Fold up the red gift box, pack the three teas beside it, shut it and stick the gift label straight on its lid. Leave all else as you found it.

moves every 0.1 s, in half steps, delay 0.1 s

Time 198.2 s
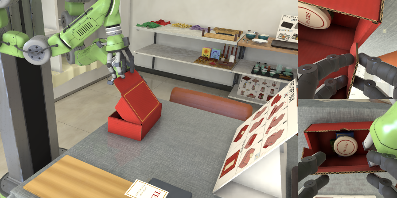C524 R475584490525596489540500592056t519463647i518535646m482536647r482464646e395566489 L494606504576556466528518594002t518519645i518501641m482495645r482513644e404596585

R497500499i500504500 L482488505t500512501i500478504m500479501r500513502
L467472519503502501500t500520500i500471504m500472500r500518502
L458460535508506502500t500513501i500474504m500478501
Ri500503501 L479462556530520508500t500504500m500487500r500509501
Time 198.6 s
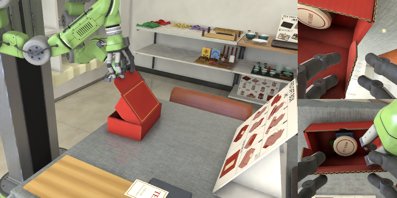C524 R475584490525596490540499592057t519462647i518535646m482538647r482461646e395566489 L489603507575557466529517594041t518536646i518479645m482475646r482527646e403595588

Ri500507501 L505470570550536515500t500496501i500492501m500492501
Ri500506501 L524478571563550518500t500495500m500494500
Ri500501500 L533484559564560517500m500499500r500501500
R498502501i500498500r500501500 L539486549565570514500m500501500
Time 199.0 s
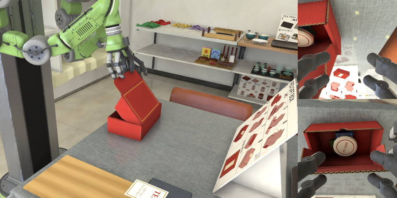C524 R475584490525596489540500592063t519462647i518541647m482538647r482460646e395566489 L490598521560574470555490583050t518534647i518468647m482465647r482532647e402593583

R492506502 L540486535561580511500m500502500
R483514507502500503500 L541486523558588509500
R476522511502500508500r500501501 L540484514554592506500
R472530511502500508500r500502501 L539484508550596504500
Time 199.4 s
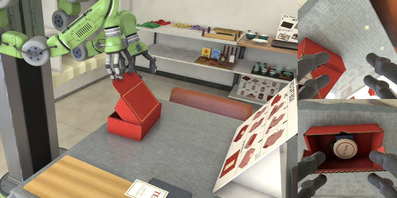C524 R473586491524597490540500592061t519462647i518539647m482538647r482460646e394566489 L498596528538590477591469529050t518533647i518468647m482467646r482533647e417586571

R470536512505500509500 L544488501547598501500
R470542512505500509500 L549494489539600501500
R472546511506500510500 L559502474530604499500
R474550510506500510500r500503500 L567506460518606499500
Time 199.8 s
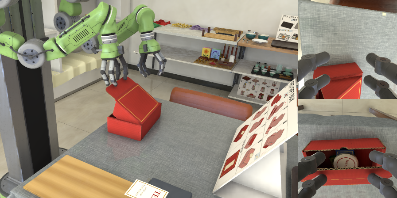C524 R467594494518598492540500592061t519462647i518538647m482538647r482461647e390569488 L508595527522596485585474454050t518533646i518468647m482467646r482533647e431573565

R478552510506500510500r500503499 L576510451511608499500
R480554509505500513500 L577514445506610499500
R483554507505500513500 L576516439503610498500e592438460
R487554505506500510500 L563516428501600497500
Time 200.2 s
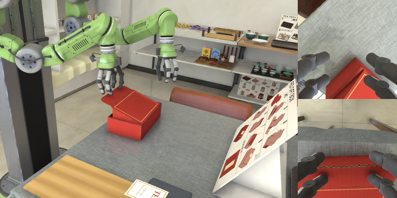C524 R463605496509599496540500592061t519462647i518538647m482538647r482463646e387574488 L523597516507598481527480406050t518533646i518468647m482467646r482533647e449563558

R490552503505500509500r500499500 L526522407497576495500
R494542501 L489528391492552493500
R496506500502500503500 L467532383488536491500
R497474499500500500500 L459532386488526491500
